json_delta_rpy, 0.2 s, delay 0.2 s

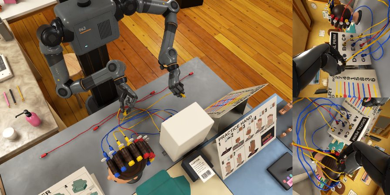R 538 -82 262, 57 -69 -45, 64 72 -28, 0, tips 15 34 123, 24 55 125, 6 45 63, -14 43 56. L 589 240 207, 69 29 -67, -53 82 -19, 0, tips 15 -37 123, 24 -58 125, 6 -44 64, -13 -42 57. Camera 1031 -274 1196, -45 29 -84, 56 83 -1

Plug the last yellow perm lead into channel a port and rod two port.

{"right": {"position": {"x": 34.3, "y": 11.5, "z": -35.8}, "rotation": {"roll": -2.4, "pitch": 2.3, "yaw": 6.3}}, "left": {"position": {"x": 13.4, "y": -14.0, "z": -6.8}, "rotation": {"roll": -0.5, "pitch": -0.1, "yaw": -4.5}}}
